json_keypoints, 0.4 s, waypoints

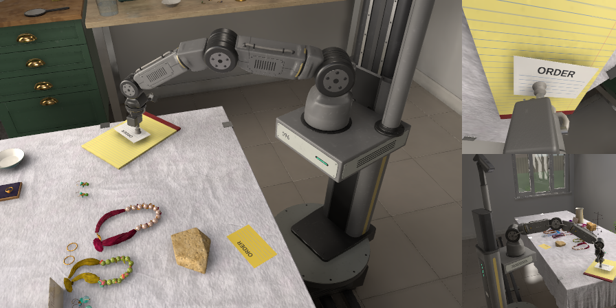R 530 -467 22, 8 -8 -99, 60 -79 11, 0. Base. Camera 904 715 843, -43 -66 -62, -82 57 -2
{"arm": {"points": [520.7, -457.6, 141.6, 524.3, -459.4, 21.2, 536.4, -475.2, 23.5]}, "base": [0.0, 0.0, 0.000]}

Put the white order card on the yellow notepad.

{"arm": {"points": [528.8, -464.8, 125.5, 524.9, -458.3, 5.3, 537.1, -474.1, 5.7]}, "base": [0.2, 0.2, 0.000]}
